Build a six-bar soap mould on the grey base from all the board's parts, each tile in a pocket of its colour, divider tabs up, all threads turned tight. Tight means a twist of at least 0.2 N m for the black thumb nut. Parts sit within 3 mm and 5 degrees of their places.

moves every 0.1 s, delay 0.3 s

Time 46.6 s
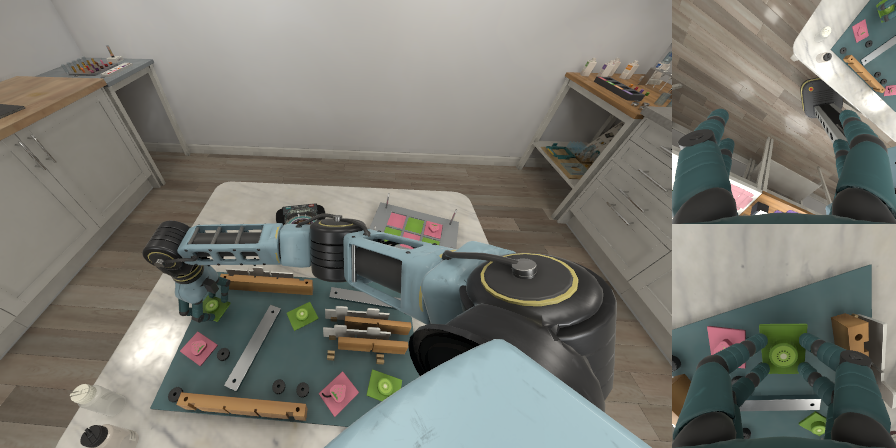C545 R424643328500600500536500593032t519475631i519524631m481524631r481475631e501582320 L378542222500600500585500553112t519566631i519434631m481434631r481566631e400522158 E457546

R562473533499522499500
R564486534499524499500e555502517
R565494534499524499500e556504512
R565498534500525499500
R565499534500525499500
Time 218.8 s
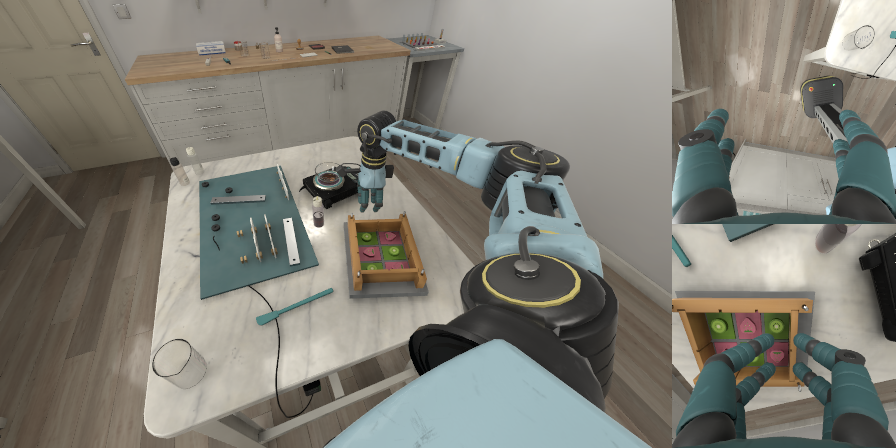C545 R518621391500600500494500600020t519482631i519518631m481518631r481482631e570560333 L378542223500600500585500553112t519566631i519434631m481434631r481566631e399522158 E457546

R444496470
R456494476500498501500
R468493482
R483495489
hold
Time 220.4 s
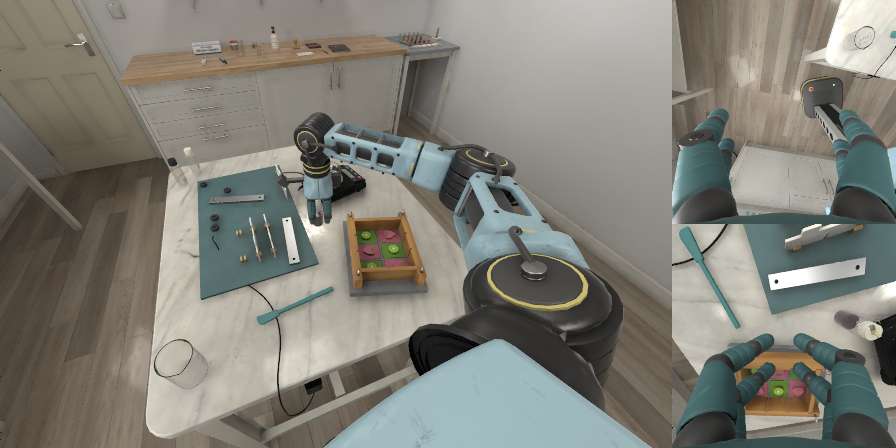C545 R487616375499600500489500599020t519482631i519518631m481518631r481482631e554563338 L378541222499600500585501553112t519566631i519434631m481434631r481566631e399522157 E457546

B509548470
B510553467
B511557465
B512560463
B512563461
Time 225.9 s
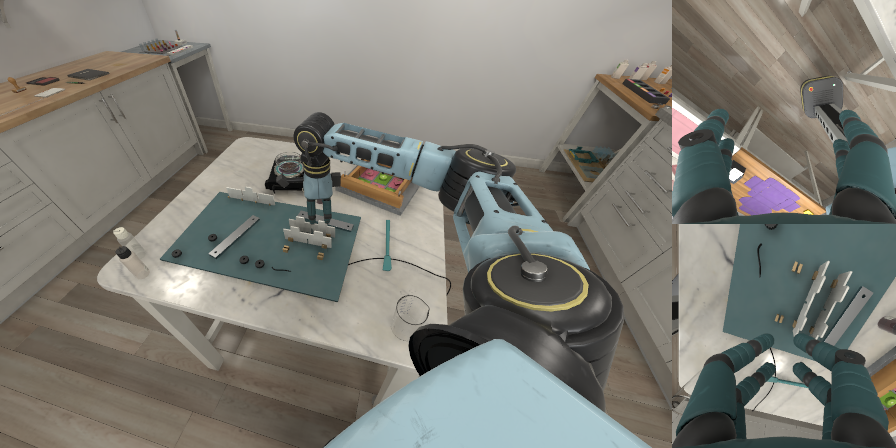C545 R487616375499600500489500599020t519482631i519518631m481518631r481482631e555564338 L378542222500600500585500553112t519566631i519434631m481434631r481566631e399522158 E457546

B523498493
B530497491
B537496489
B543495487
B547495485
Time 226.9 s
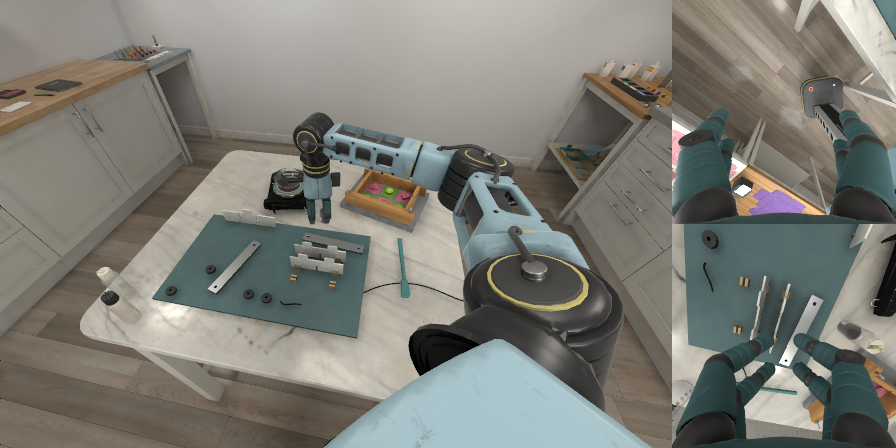C545 R487616375499600500489500599020t519482631i519518631m481518631r481482631e556564336 L378542223500600500585500553112t519566631i519434631m481434631r481566631e401522155 E457546

B554494483
B551494484
B547495486
B542496488
B536496489
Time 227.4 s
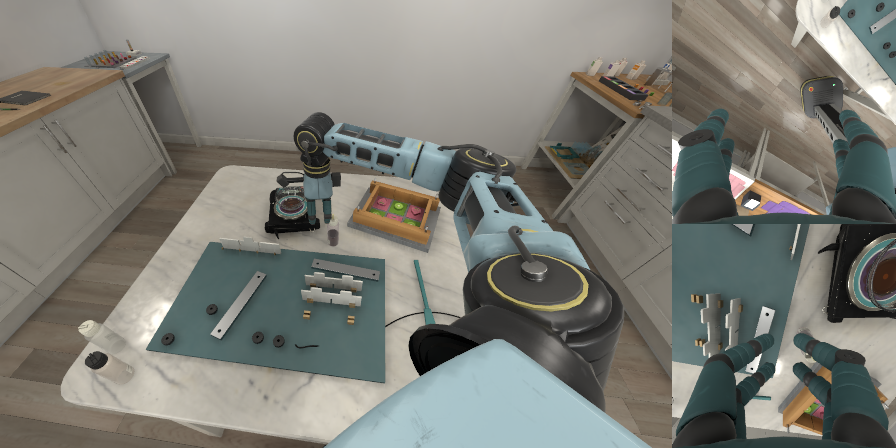C545 R487616375500600500489500599020t519482631i519518631m481518631r481482631e557563336 L378542222500600500585500553112t519566631i519434631m481434631r481566631e402522155 E457546

B529496491
B522498493
B515499495
B507499498
hold
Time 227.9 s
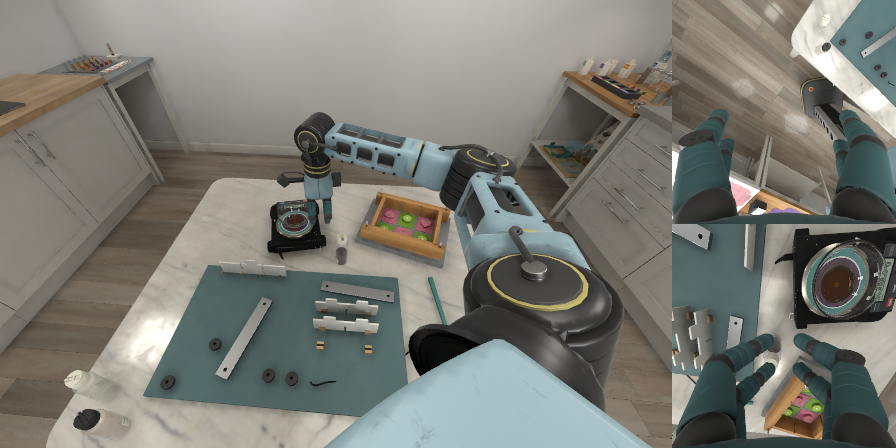C545 R488616374500600500489500599020t519482631i519518631m481518631r481482631e557563336 L378542222500600500585500553112t519566631i519434631m481434631r481566631e401523156 E457546

hold
hold
hold
hold
R497492499i500499499m500498499r500502499
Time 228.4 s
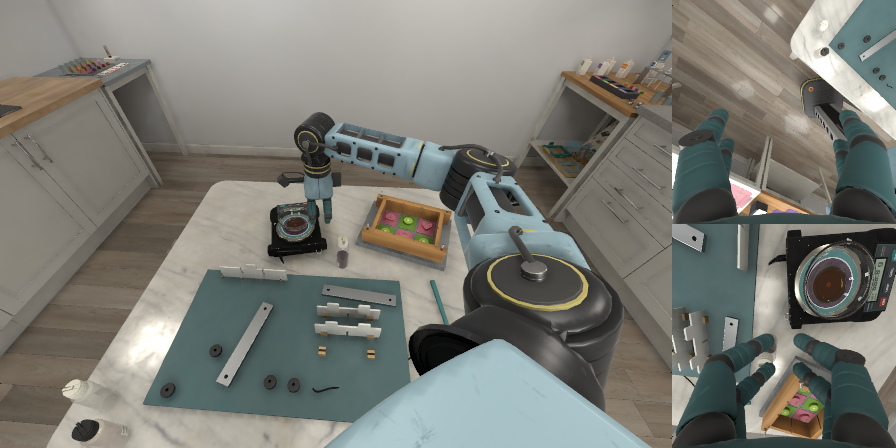C545 R487616375499600500489500599020t519482631i519518631m481518631r481482631e555563338 L378542222500600500585500553112t519566631i519434631m481434631r481566631e399523158 E457546

R493484495500501500500t500505499i500491497m500491497r500510497
R478482487500503499500t500502500i500498500m500498500r500502500
R462487480500504499500t500506498i500490497m500490497r500510497
R449492476500506499500t500498501i500503501m500502501r500498501
R443496473500506500500t500499501m500503501r500497501
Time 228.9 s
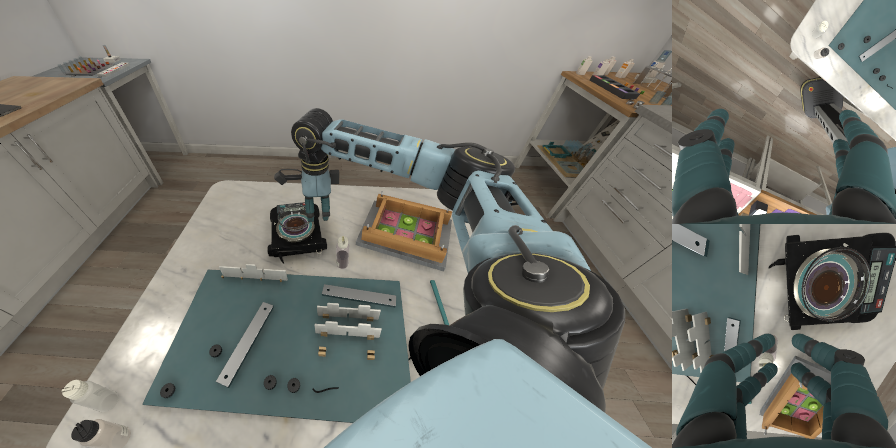C545 R486613374500600500490500599014t519485630i519514630m481514630r481487630e555563338 L378542222500600500585500553112t519566631i519434631m481434631r481566631e399522158 E457546

R441499472500507500500i500505502m500505502
R442503471500507501500
R444511472500507501500
R447520473500506501500
R454533477500505501500
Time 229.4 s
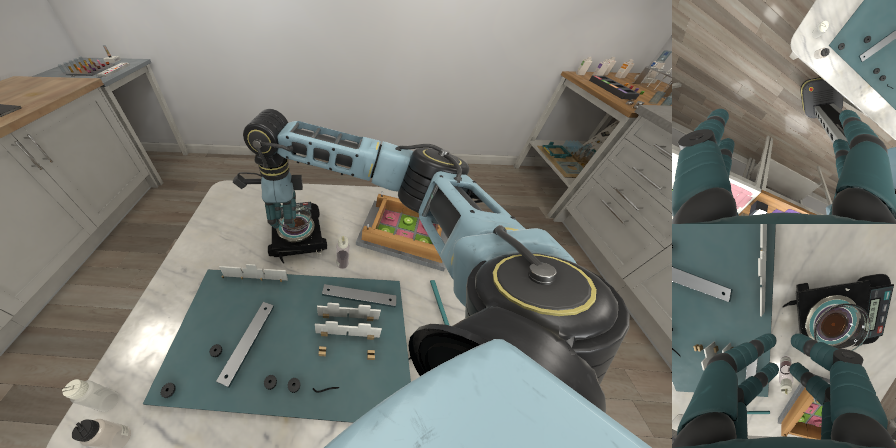C545 R464611364501600500498500600015t519485631i519515630m481515631r481486631e539565340 L378542222500600500585500553112t519566631i519434631m481434631r481566631e400522158 E457546

R463544481501504501500
R475550487501503501500
R486549492
R494541496
R499531499
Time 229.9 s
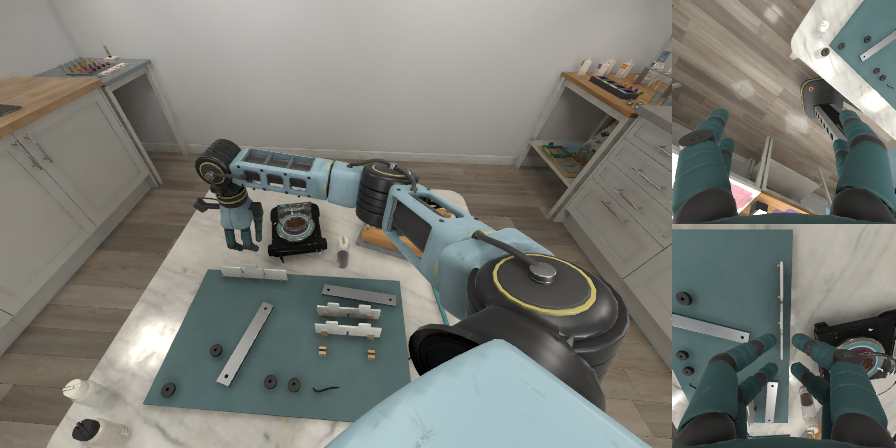C545 R444623355501600500506500600015t519485631i519516631m481515631r481485631e520569337 L378542222500600500585500553112t519566631i519434631m481434631r481566631e400522158 E457546

R501518500
R502509500
R502503500500500500500
hold
hold
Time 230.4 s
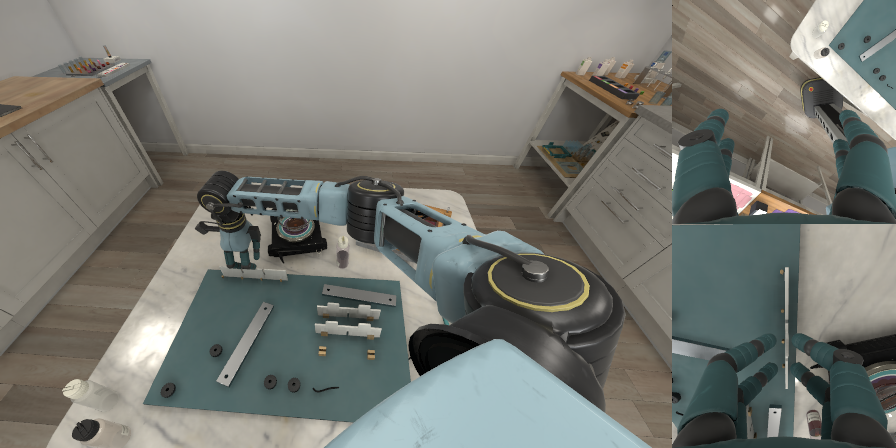C545 R441637354500600500507500600015t519485631i519516631m481515631r481485631e515574333 L378542222500600500585500553112t519566631i519434631m481434631r481566631e400523158 E457546

hold
R504505501
R505511503
R505519503
R504523502
R502523500
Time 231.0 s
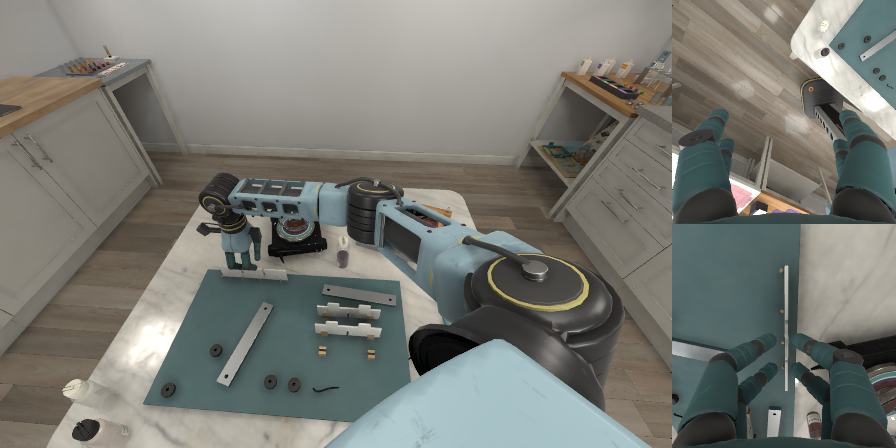C545 R442638354500600500507500600015t519485631i519516631m481515631r481485631e515575333 L378542222500600500585500553112t519566631i519434631m481434631r481566631e400522158 E457546

R502518500
R501511499
hold
hold
hold
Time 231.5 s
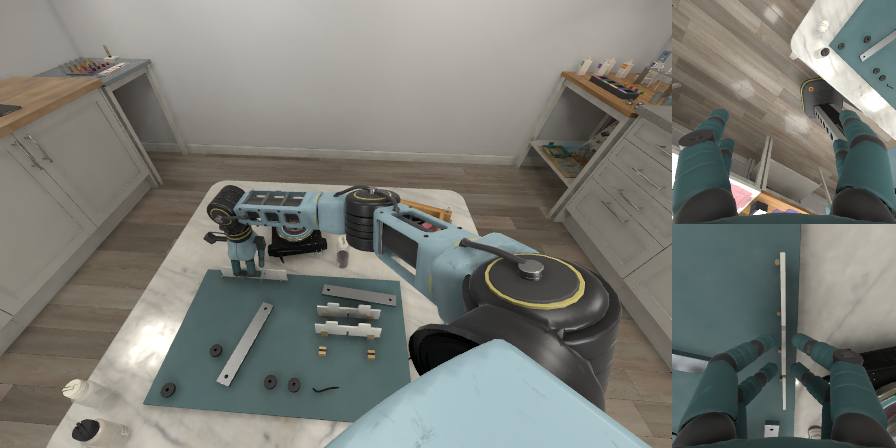C545 R442647355501600500507500600015t519485631i519516631m481515631r481485631e514578331 L378542222500600500585500553112t519566631i519434631m481434631r481566631e400522158 E457546

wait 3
R502499500
hold
hold
R502500500t500505500i500495500m500495500r500504500
hold
Rt500505500m500495500r500504500
Rt500505500i500495500m500495500r500504500
Rt500505500i500495500m500495500r500504500
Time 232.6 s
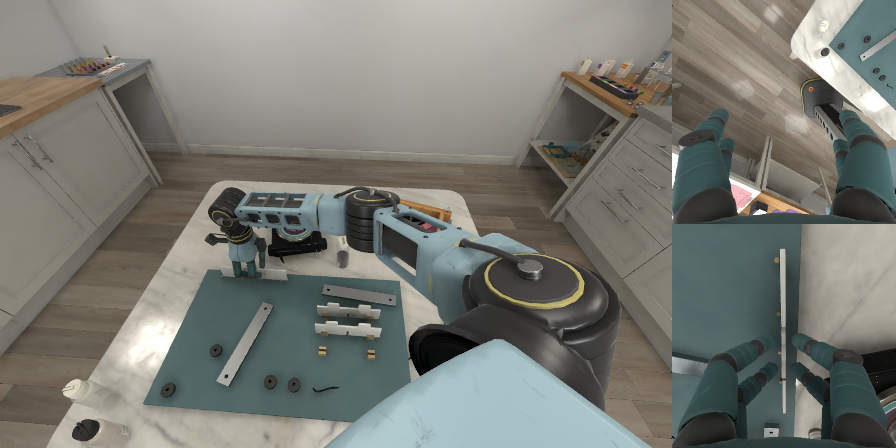C545 R443647355500600500507500600014t519486631i519515631m481514631r481486631e514578331 L378542222500600500585500553112t519566631i519434631m481434631r481566631e400522158 E457546

Rt500505500m500495500r500504500
Rt500501500i500499500m500499500r500501500
Rt500506497i500490496m500490496r500509496
Rt500512493i500481490m500482490r500517491
Rt500516491i500476486m500476486r500523487
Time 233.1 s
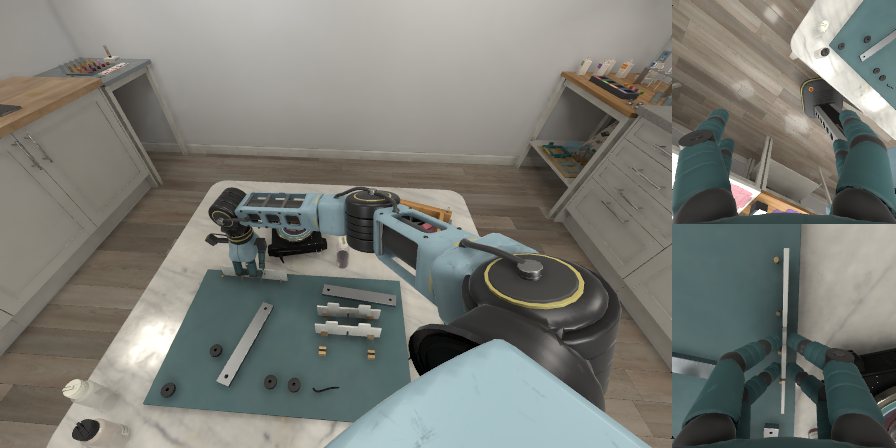C545 R443647355500600500507500600001t519492632i519510632m481508632r481491631e514578331 L378542222500600500585500553112t519566631i519434631m481434631r481566631e400522158 E457546

Rt500515492
Rr500521488
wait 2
R501488500
R502475500
R505456501500501500500
R510441503
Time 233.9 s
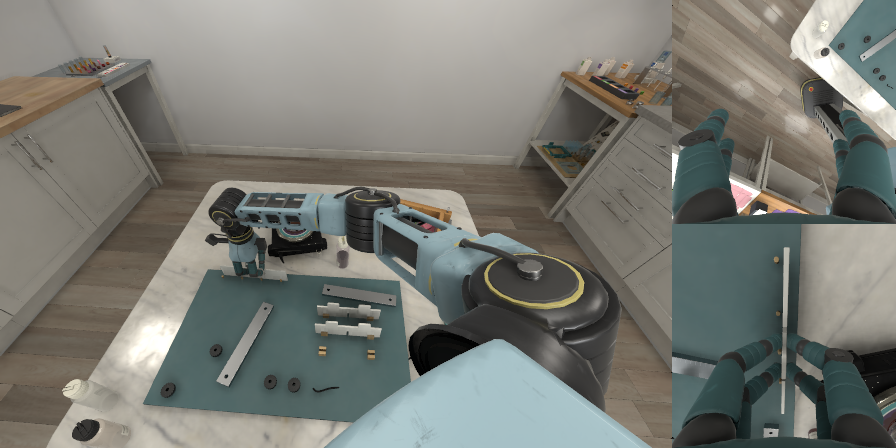C545 R443648355500600500507500600000t519494630i519508631m481507631r481492630e514578331 L378542222500600500585500553112t519566631i519434631m481434631r481566631e400523158 E457546

R522433507500502500500
R534434512
R550445518499503499500
R562459523499504499500
R571475526499505499500
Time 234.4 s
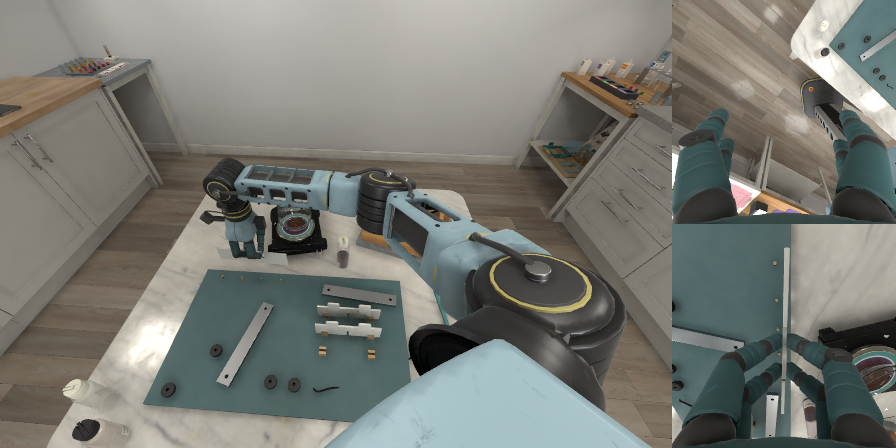C545 R447627356500600501509499600000t519494630i519508631m481507631r481492630e520572336 L378542222500600500585500553112t519566631i519434631m481434631r481566631e400523158 E457546

R576487528499505499500
R578495529500505499500
R579498529500505499500
R579499528500505499500
R578499528500505500500
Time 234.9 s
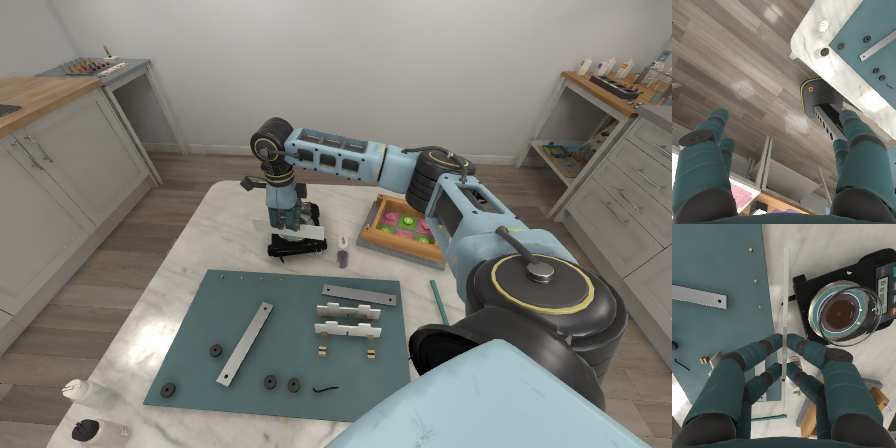C545 R472614366500600500514500599000t519494630i519508631m481507631r481492630e542565340 L378542222500600500585500553112t519566631i519434631m481434631r481566631e399522158 E457546

R578499528500505500500
R577499528500506499500
R577499528500506499500
R577499528500505499500
R577500528500505499500
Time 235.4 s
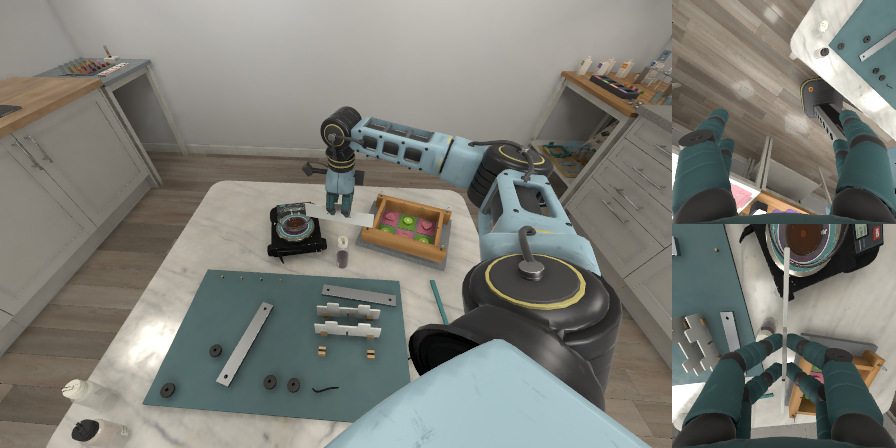C545 R504614378500600500521500598000t519494630i519508631m481507631r481492630e565560335 L378542222500600500585500553112t519566631i519434631m481434631r481566631e399522158 E457546

R577503528500505500500
R575511527500505500500
R571520525501505499500
R556531520501504499500
R540539513
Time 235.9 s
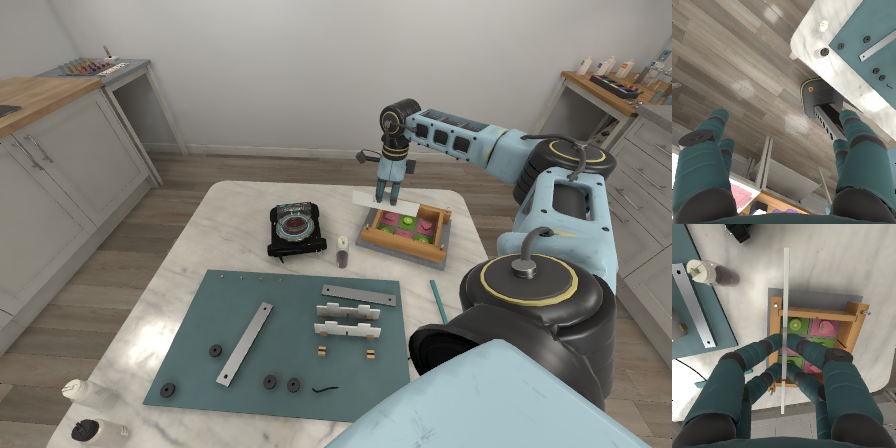C545 R536615390500600499529501596000t519494630i519508631m481507631r481492630e578554328 L378542223500600500585500553112t519566631i519434631m481434631r481566631e399522158 E457546

R522538507
R509530502
R502518500
hold
hold
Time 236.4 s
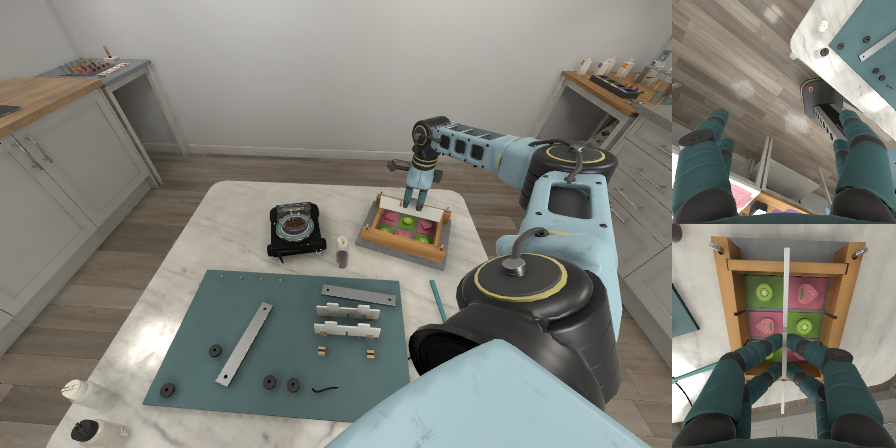C545 R554628397500600499533501594000t519494630i519508631m481507631r481492630e580555327 L378542223500600500585500553112t519566631i519434631m481434631r481566631e399522158 E457546

R500500498
hold
hold
hold
hold
R499499498
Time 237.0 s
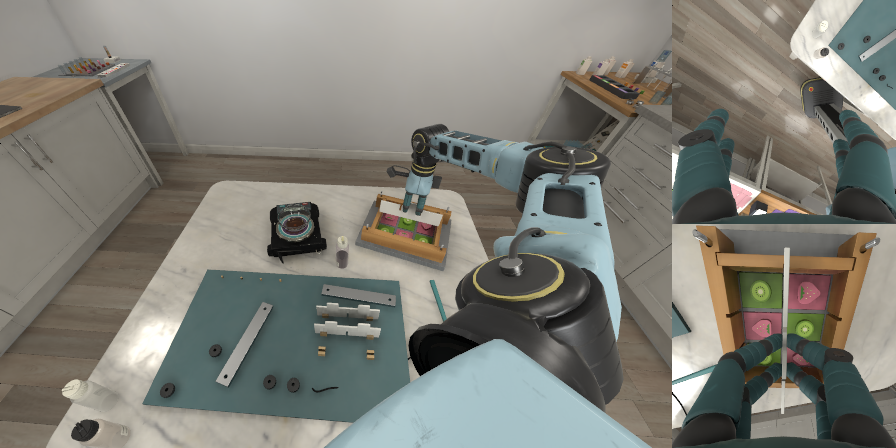C545 R555632397501600500533500594000t519494630i519508631m481507631r481492630e579557328 L378542223500600500585500553112t519566631i519434631m481434631r481566631e399522158 E457546

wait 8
R500500499t500513493m500477486
R501502499
R501503499500501500500
R501504499
R500505499
R500506499
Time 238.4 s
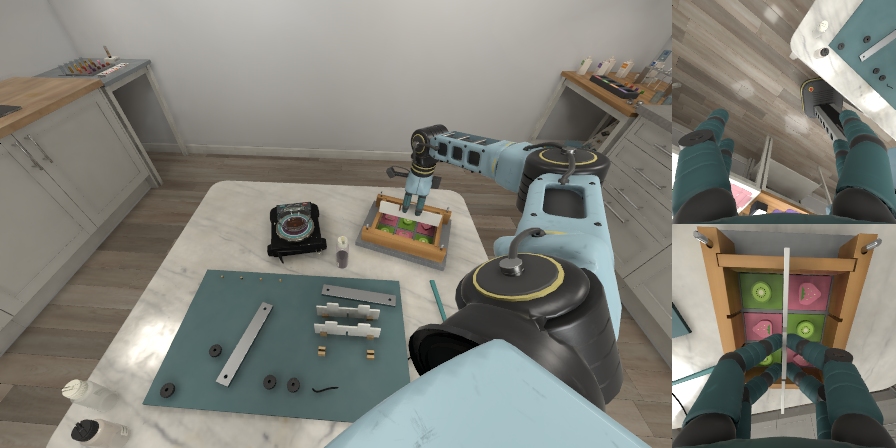C545 R554632397501600500533500594000t519494630i519508631m481507631r481492630e579557328 L378542223500600500585500553112t519566631i519434631m481434631r481566631e399522158 E457546

hold
hold
hold
hold
R501502499
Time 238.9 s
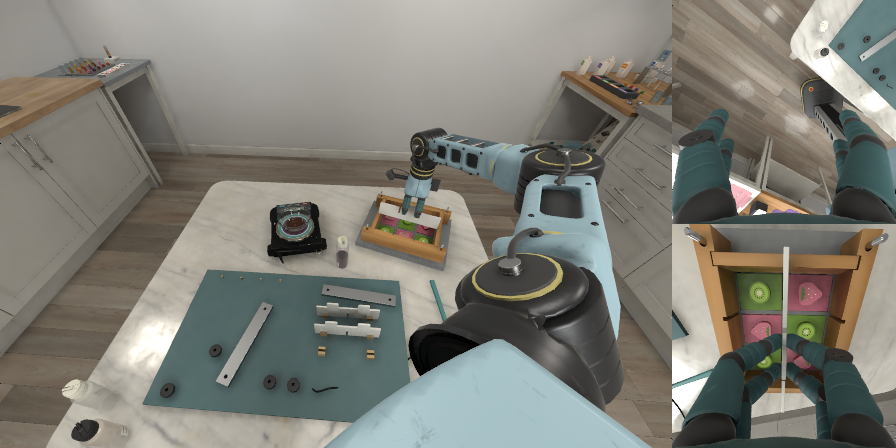C545 R554634398500600500534500594000t519493630i519507630m481507631r481492630e578558328 L378542223500600500585500553112t519566631i519434631m481434631r481566631e399522158 E457546

hold
R500502499
hold
R500501499
hold
hold
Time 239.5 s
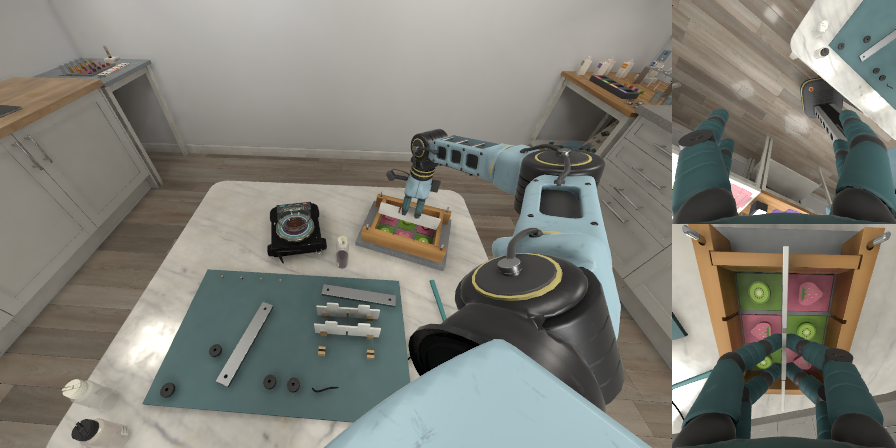C545 R555635398500600500534500594000t519493630i519507630m481507631r481492630e578558328 L378542223500600500585500553112t519566631i519434631m481434631r481566631e399522158 E457546

R501497499
R501493499
R500490499
R500490499
R500492499
hold
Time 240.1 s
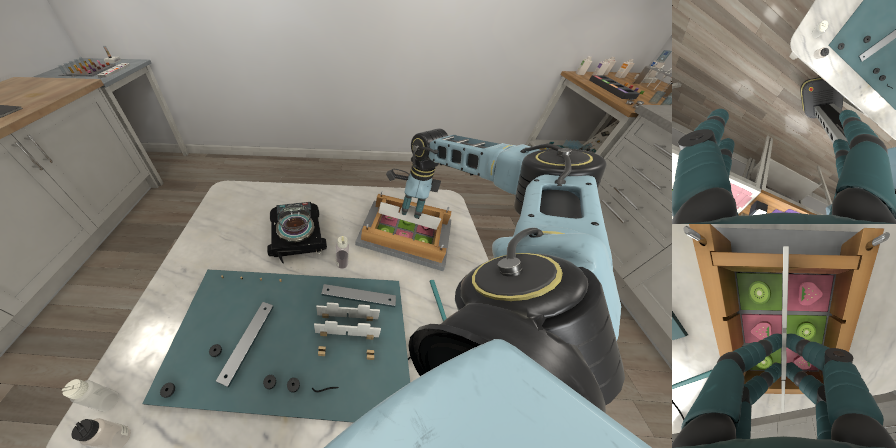C545 R555634398500600500534500594000t519493630i519507630m481507631r481492630e579557328 L378542223500600500585500553112t519566631i519434631m481434631r481566631e399522158 E457546

hold
hold
hold
hold
hold
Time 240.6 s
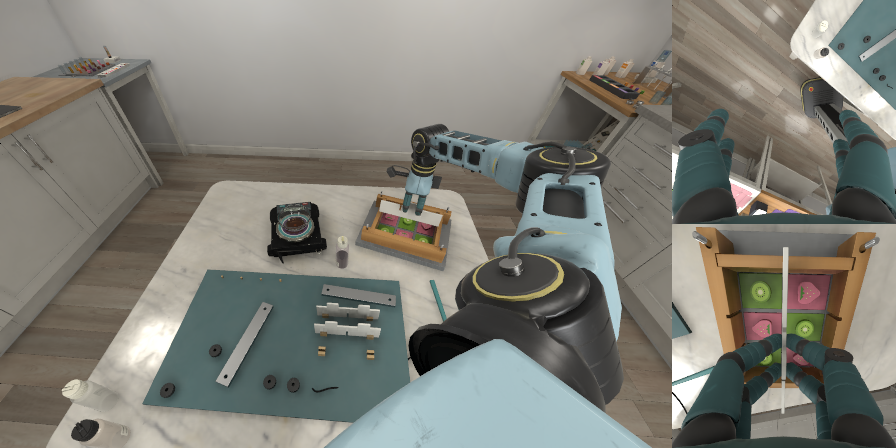C545 R555632397501600500534500594000t519493630i519507630m481507631r481492630e579557328 L378542223500600500585500553112t519566631i519434631m481434631r481566631e399522158 E457546

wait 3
R501501499
R501502499501500500500
R501504498
R501504498
R501505498
R500506499
hold
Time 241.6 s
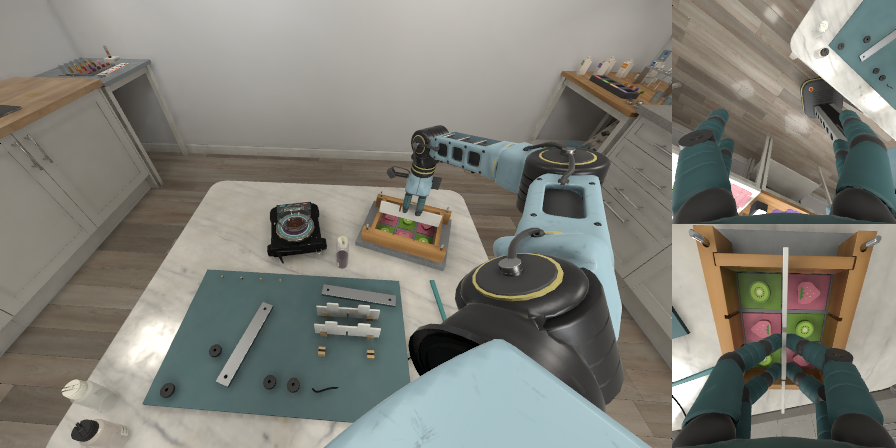C545 R555633397501600500534499594000t519493630i519507630m481507631r481492630e579557327 L378542223500600500585500553112t519566631i519434631m481434631r481566631e399522158 E457546

R500502499
hold
hold
R500504499
R500509499
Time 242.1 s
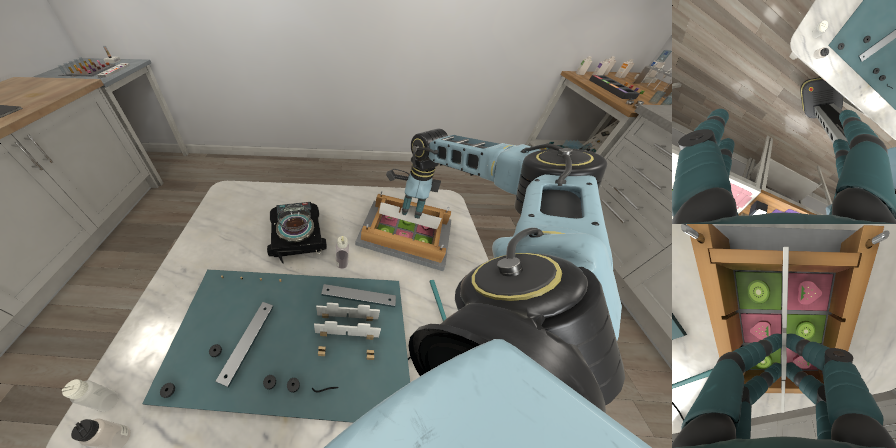C545 R555634397500600500534499594000t519493630i519507630m481507631r481492630e579557328 L378542223500600500585500553112t519566631i519434631m481434631r481566631e399522158 E457546

R500514499
R500517499
R500518499
R500517499t500513494m500477485r500522487
R500514499
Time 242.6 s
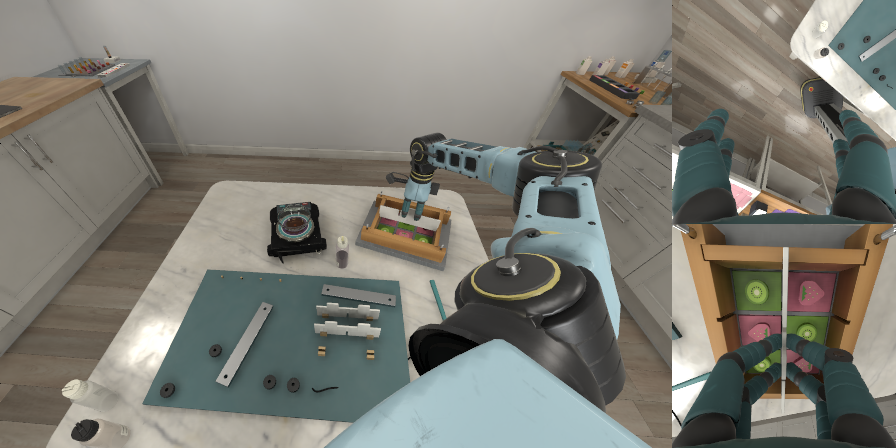C545 R555638397501600500534499594000t519493630i519507630m481507631r481492630e578558328 L378542223500600500585500553112t519566631i519434631m481434631r481566631e399522158 E457546

R500511499
hold
hold
hold
hold
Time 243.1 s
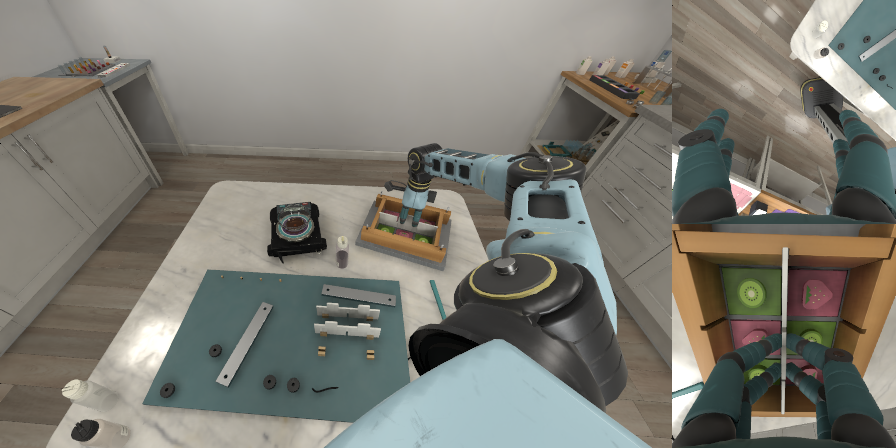C545 R555644398501600500534499594000t519493630i519507630m481506630r481492630e576561329 L378542223500600500585500553112t519566631i519434631m481434631r481566631e399522158 E457546

Rt500507498i500489495m500488494r500511495
Rt501500500i500501500m500499500r500499500
Rt500498500i500502500m500502500r500498500
Rt500496500i500504500m500504500r500496500
hold
Rt500497500
Rt500498500i500502500m500503500r500498500
Rt500498500
Rm500502500
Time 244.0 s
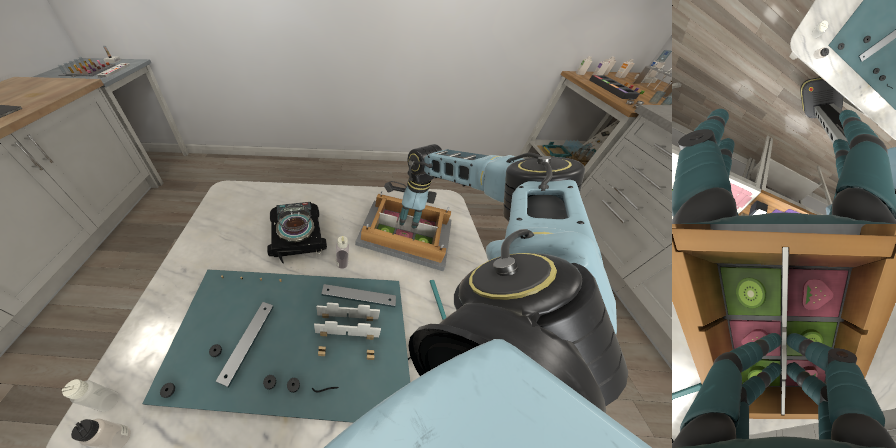C545 R555645398501600500534499594006t519489631i519511631m481510631r481489631e576561329 L378542223500600500585500553112t519566631i519434631m481434631r481566631e399522158 E457546

Ri500501500
Rt500499500m500501500r500499500
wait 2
R500489498
R500476498
R498458496
R494446493500499500500
R484444483499496501500
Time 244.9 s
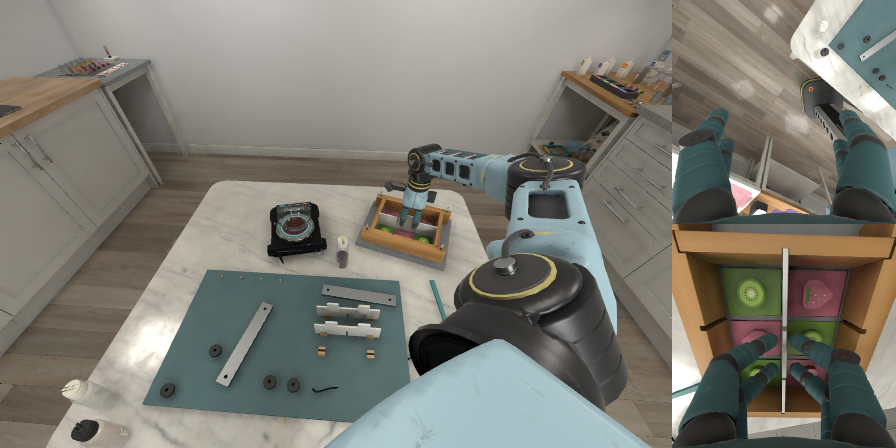C545 R555643397501600500534499594012t519486631i519514631m481514631r481486631e576561329 L378542223500600500585500553112t519566631i519434631m481434631r481566631e399522158 E457546

R473450472499494501500
R463463461499491501500
R456475454499490500500
R452486450499489500500
R450493448499489500500
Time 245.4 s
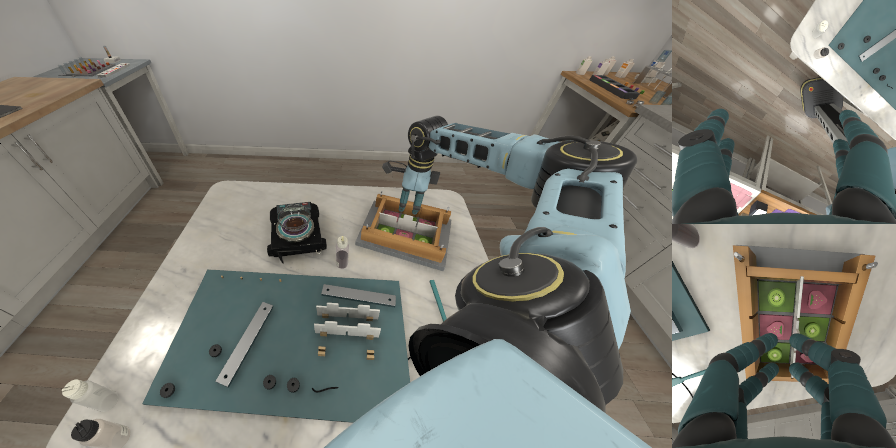C545 R549623392500600501529499596012t519486631i519514631m481514631r481486631e582553325 L378542223500600500585500553112t519566631i519434631m481434631r481566631e399522158 E457546

R450497448499489501500
R450498448499489501500
R453498451499489501500
R457497455499490501500
R466496464499492501500
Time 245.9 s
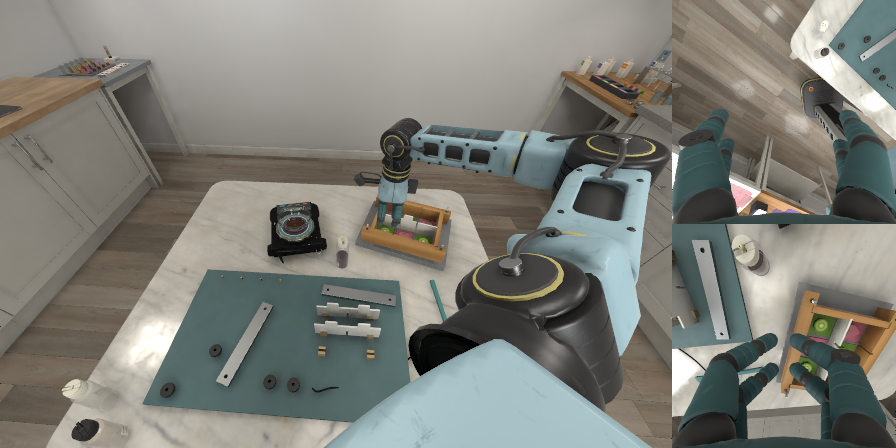C545 R529618372501600501515499599012t519486631i519514631m481514631r481486631e586549322 L378542223500600500585500553112t519566631i519434631m481434631r481566631e399522158 E457546

R476495474499495500500
R486496484
hold
hold
R500499499
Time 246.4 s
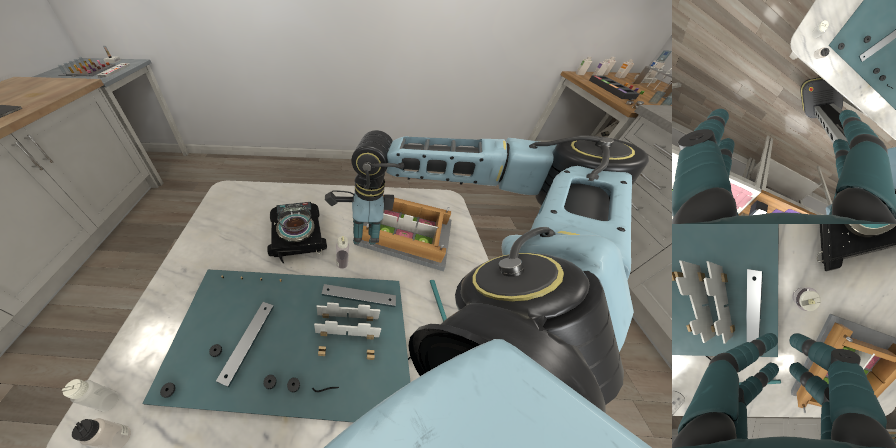C545 R514617357501600500503500600012t519486631i519514631m481514631r481486631e584551325 L378542223500600500585500553112t519566631i519434631m481434631r481566631e399522158 E457546

hold
hold
B500499496
B501497483
B502495465
B503493450
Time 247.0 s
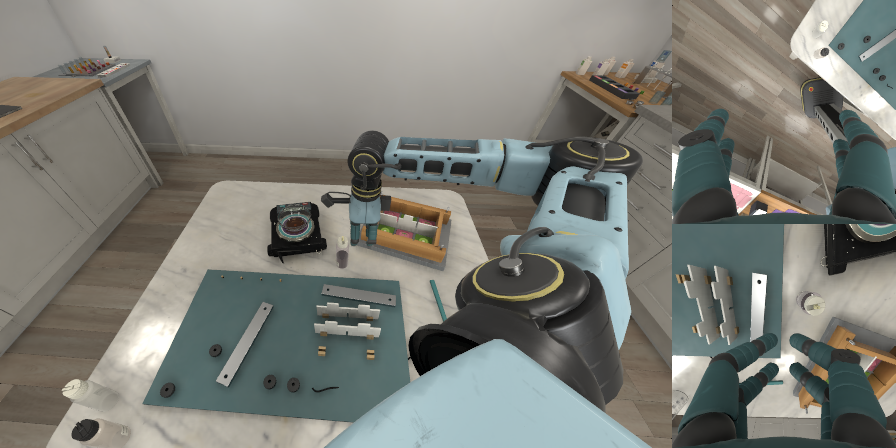C545 R513616356500600500503500600012t519486631i519514631m481514631r481486631e583552325 L378542223500600500585500553112t519566631i519434631m481434631r481566631e399522158 E457546

B503491441
B503491438
B503491441
B503493450
B502495464
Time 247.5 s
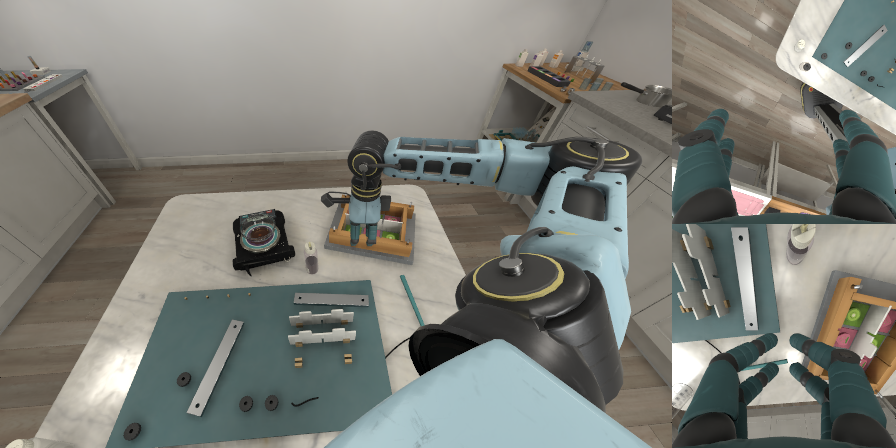C545 R513616356501600500503500600012t519486631i519514631m481514631r481486631e580552327 L378542223500600500585500553112t519566631i519434631m481434631r481566631e401522155 E457546

B501498482
hold
hold
hold
hold
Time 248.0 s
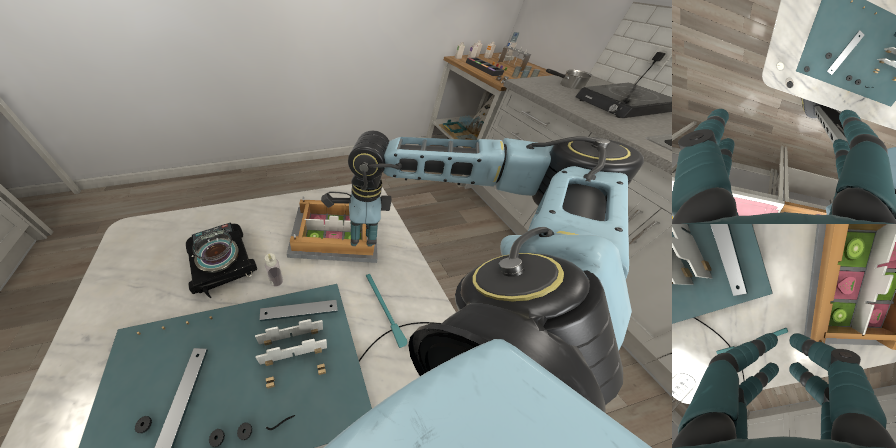C545 R513617356500600500503500600012t519486631i519514631m481514631r481486631e582552324 L378541222500600500585500553112t519566631i519434631m481434631r481566631e399522157 E457546

hold
R499492497t500498500i500502500m500502500r500498500
R494484490500499501500
R482483474500496501500
R470487457500494500500
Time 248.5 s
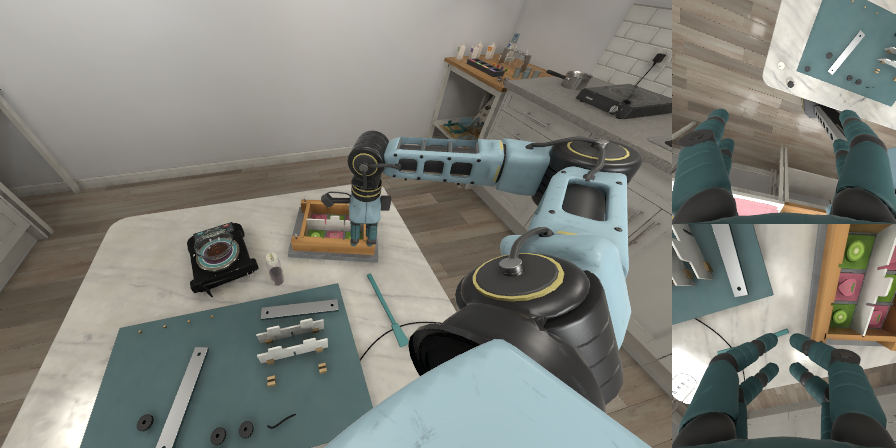C545 R513616356500600500503500600012t519486631i519514631m481514631r481486631e583552325 L378542223500600500585500553112t519566631i519434631m481434631r481566631e399522158 E457546

R460492444500492500500
R455496438500491500500
R454498436500491500500
R453500435499491500500
R454505435499491500500
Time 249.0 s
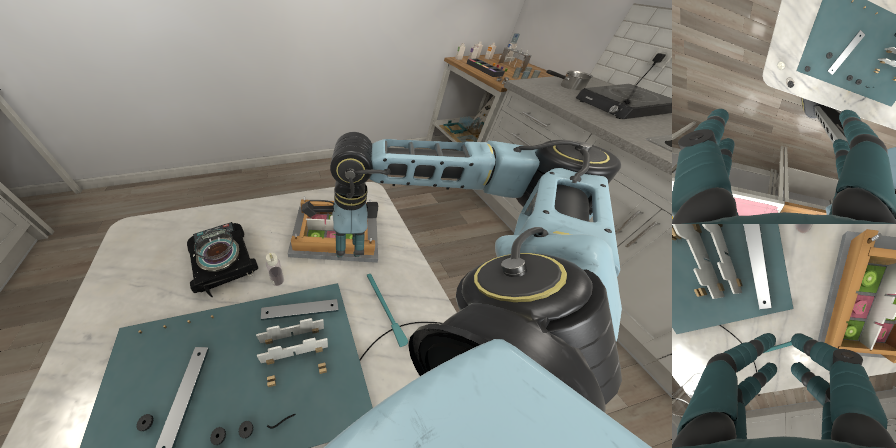C545 R503611342500600500496500600016t519484631i519515631m481516631r481484631e579555328 L378542223500600500585500553112t519566631i519434631m481434631r481566631e399522158 E457546

R455513436499491501500e437534514
R459528442500492501500
R465541450500493501500
R476550464500495501500
R486552477499496501500
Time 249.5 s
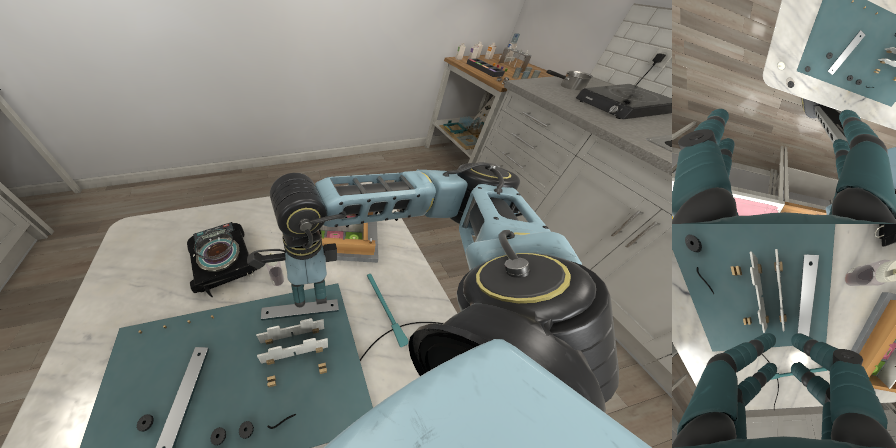C545 R483614316501600500483500599016t519484631i519515631m481516631r481484631e559569336 L378542223500600500585500553112t519566631i519434631m481434631r481566631e399522158 E457546

R494545489
R499534495
R501520499500500501500
hold
hold
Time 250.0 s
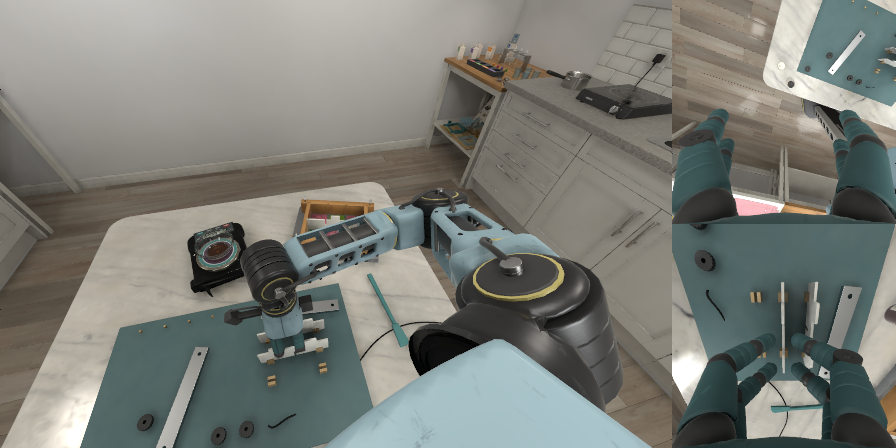C545 R475633304501600500477500597016t519484631i519516631m481516631r481484631e545580335 L378542222500600500585500553112t519566631i519434631m481434631r481566631e400522158 E457546

hold
hold
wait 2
R502500500
hold
R502500500
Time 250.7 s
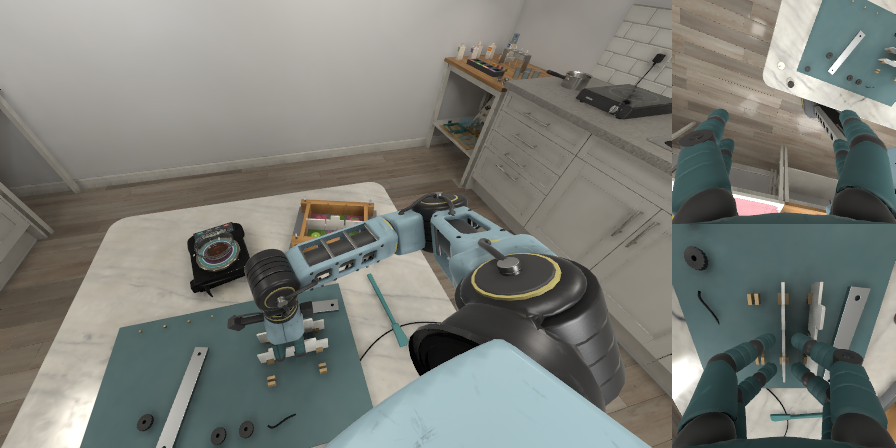C545 R475636304500600500477500597016t519484631i519516631m481516631r481484631e545582334 L378542223500600500585500553112t519566631i519434631m481434631r481566631e399522158 E457546

R502500500
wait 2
R501500500
R501501500
R501507500
R502514499
R502521499
R502525499
R501523500
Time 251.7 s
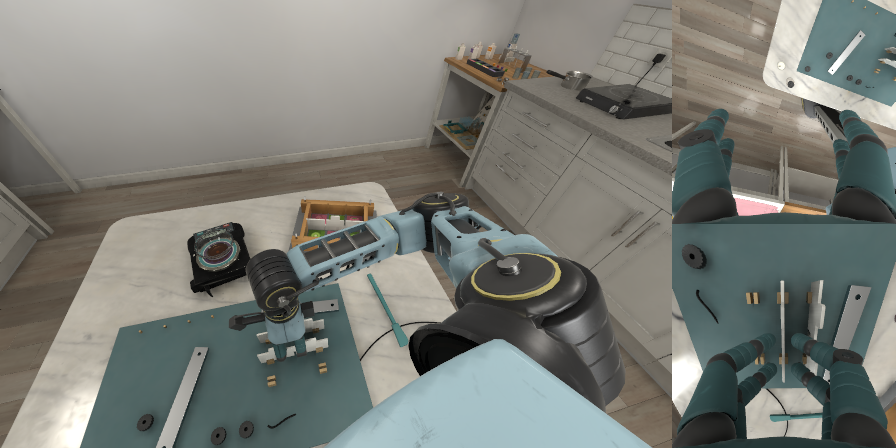C545 R475637304500600500477500597016t519484631i519516631m481516631r481484631e546582334 L378542223500600500585500553112t519566631i519434631m481434631r481566631e399522158 E457546

R501519500
hold
hold
hold
hold
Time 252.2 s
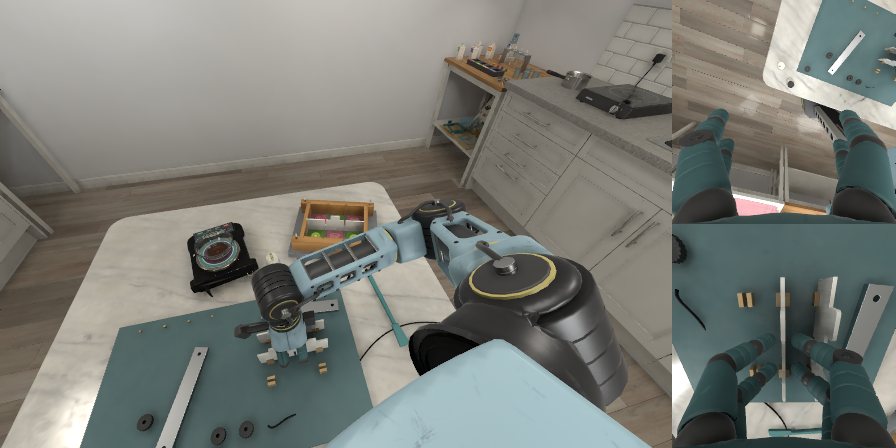C545 R475646304500600500477500597016t519484631i519516631m481516631r481484631e546585332 L378542223500600500585500553112t519566631i519434631m481434631r481566631e399522158 E457546

R501500499t500505500i500496500m500495500r500504500
hold
Rt500505500i500496500
R501500500t500505500i500496500m500495500r500504500
Rt500505500i500496500m500495500r500504500
Rt500505500i500496500r500504500
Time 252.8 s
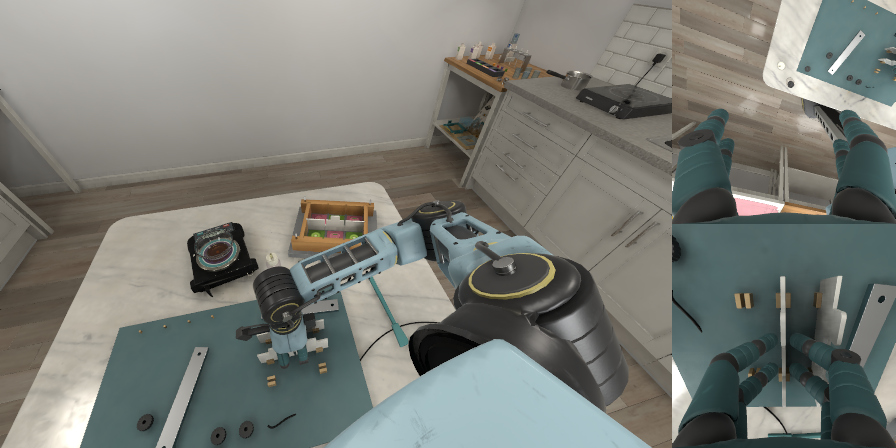C545 R475647304500600500477500597010t519487631i519513631m481513631r481486631e546585332 L378542223500600500585500553112t519566631i519434631m481434631r481566631e399522158 E457546

Rt499500500i500496500m500501500r500504500
Ri500501500m500501500r500504501
Rt500504498i500496498m500494498r500503499
Rt500511495i500487493m500484493r500511494
Rt500516492i500478488m500477488r500520488
